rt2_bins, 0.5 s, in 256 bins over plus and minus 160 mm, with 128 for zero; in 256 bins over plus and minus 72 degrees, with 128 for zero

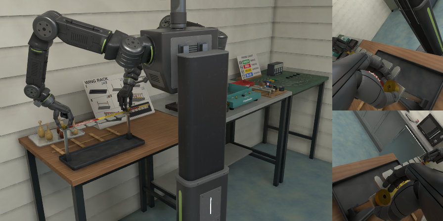R 393 85 1040, 0 0 -100, -55 83 0, 36, tips 13 15 104, 20 64 106, 5 63 105, -8 34 55, -18 32 50. L 334 422 1039, 0 0 -100, 25 97 0, 19, tips 12 -22 104, 20 -53 105, 6 -55 105, -8 -36 47, -18 -35 43. Base. Camera -999 740 1534, 80 -51 -32, -54 -84 -2

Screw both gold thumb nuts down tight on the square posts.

0 128 128 128 128 128 128 174 128 132 128 128 123 128 128 124 128 128 128 128 128 128 128 129 127 129 128 128 129 237 129 138 131 129 125 129 128 122 130 128 128 128 128 128 128 128 128 128
